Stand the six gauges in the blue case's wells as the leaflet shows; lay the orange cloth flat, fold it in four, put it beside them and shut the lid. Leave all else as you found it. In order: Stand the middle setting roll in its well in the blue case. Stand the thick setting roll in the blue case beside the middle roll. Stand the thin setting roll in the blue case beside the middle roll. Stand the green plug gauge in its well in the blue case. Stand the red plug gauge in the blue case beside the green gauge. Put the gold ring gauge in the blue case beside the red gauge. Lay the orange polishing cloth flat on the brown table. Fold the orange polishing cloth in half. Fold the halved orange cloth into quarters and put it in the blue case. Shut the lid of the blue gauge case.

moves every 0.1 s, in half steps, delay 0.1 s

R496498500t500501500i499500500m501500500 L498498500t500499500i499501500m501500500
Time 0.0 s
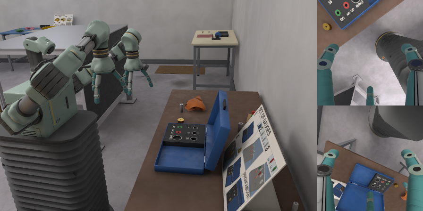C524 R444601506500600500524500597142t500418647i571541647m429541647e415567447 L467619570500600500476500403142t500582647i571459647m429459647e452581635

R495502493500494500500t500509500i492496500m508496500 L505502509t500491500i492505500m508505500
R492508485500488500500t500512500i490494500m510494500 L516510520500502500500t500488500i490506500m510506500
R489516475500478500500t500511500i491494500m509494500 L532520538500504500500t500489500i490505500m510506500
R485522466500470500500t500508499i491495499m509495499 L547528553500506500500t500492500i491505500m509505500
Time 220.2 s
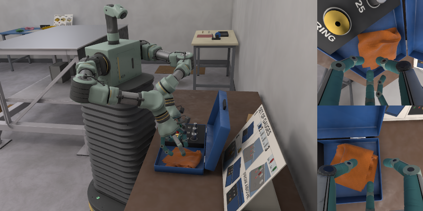C524 R518660494540590487432520430059t500464647i532519647m467519647e427588493 L513665527512593464596480481031t500523647i520488646m480488647e537597612

R529394527518542502500t500511500i490494500m510494500 L515480628516520502500
R529394529518542504500t500506500i494497500m509495500e544442519 L512480632518520502500
R531394529520544504500t500503500i495498500m505497500e550440523 L512480632518520502500
R537398534518542504500t500503499i498499499m502499499 L512480632518520502500
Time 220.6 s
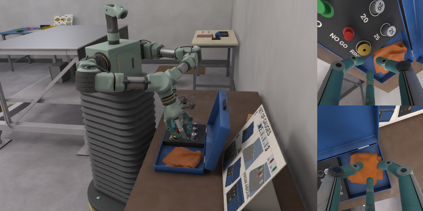C524 R523643498536592487416525451036t500475647i523513647m477513647e434579496 L515662549508595471593483469031t500523647i520488646m480488647e547591627

R546404541518542504500t500508498i492495497m507496497 L514478632518520502500
R561414551518542504500t500501500i499499500m501499500 L512478632518520502500
R576424560518544502500t500498501i500500501m500500501 L514478632518520502500
R589438570518542502500t500496501 L512480632518520502500
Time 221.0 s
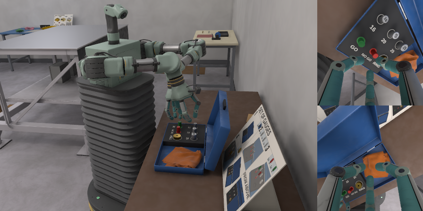C524 R530628504531594489407527474025t500480646i518510645m482510645e442571501 L517659569504598479590487458031t500523647i520488646m480488647e553587638

R598448577518540502500 L512480632518518502500
R602456581516538502500 L512480632518518502500
R604462579516536502500 L512480630516518502500e514468596
R602476563512530501500 L511480626516520502500
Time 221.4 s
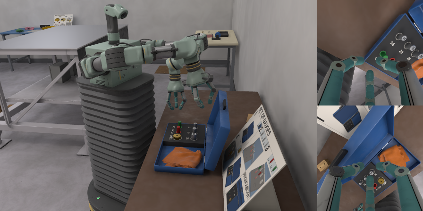C524 R547619516527596492404527501031t500477647i520512647m480511647e461566512 L520656592502599489584493446031t500523647i520488646m480488647e557582654

R596490542510522501500 L510482618516518502500
R578506518504514500500 L508484595514514501500
R558514502 L505488569510510501500
R533510495500502498500 L502492538506506501500
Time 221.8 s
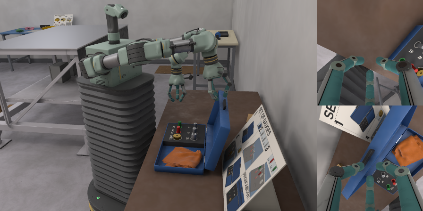C524 R566617525524597495405525518031t500476647i520512647m480511647e482569533 L522653614500600498577499437031t500523647i520488646m480488647e559576673

hold
hold
hold
hold
